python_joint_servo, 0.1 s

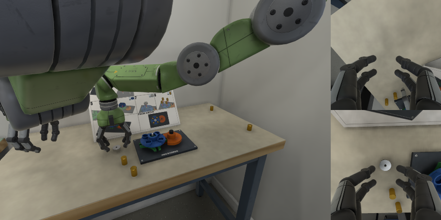R joints -36 22 26 40 146 107 -75, 502 105 851, 0 0 -100, -23 -97 0, 47, tips 19 -31 147, 18 32 147, -18 32 147, -18 -32 147. L joints 15 7 41 55 133 130 -104, 542 322 923, 0 0 -100, 74 -67 0, 43, tips 18 30 146, 18 -30 146, -18 -30 146, -18 30 146. Torso joints 804. Base. Camera -24 217 1183, 78 -51 -37, -56 -83 -3
right.servo_j([-0.624, 0.389, 0.448, 0.703, 2.546, 1.863, -1.306])
right.gripper.move(0.047)
right.move_thumb(0.019, -0.031, 0.147)
right.move_index(0.018, 0.032, 0.147)
right.move_middle(-0.018, 0.032, 0.147)
right.move_ring(-0.018, -0.032, 0.147)
left.servo_j([0.264, 0.123, 0.724, 0.961, 2.323, 2.270, -1.820])
left.gripper.move(0.043)
left.move_thumb(0.018, 0.030, 0.146)
left.move_index(0.018, -0.030, 0.146)
left.move_middle(-0.018, -0.030, 0.146)
left.move_ring(-0.018, 0.030, 0.146)
torso.move(0.804)
base.move(0.000, 0.000, 0.000)

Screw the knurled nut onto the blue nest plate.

right.servo_j([-0.621, 0.421, 0.386, 0.678, 2.587, 1.785, -1.272])
right.gripper.move(0.025)
right.move_thumb(0.019, -0.021, 0.147)
right.move_index(0.018, 0.021, 0.147)
right.move_middle(-0.018, 0.020, 0.147)
right.move_ring(-0.018, -0.020, 0.147)
left.gripper.move(0.044)
left.move_index(0.018, -0.030, 0.147)
left.move_middle(-0.018, -0.030, 0.147)
left.move_ring(-0.018, 0.030, 0.147)
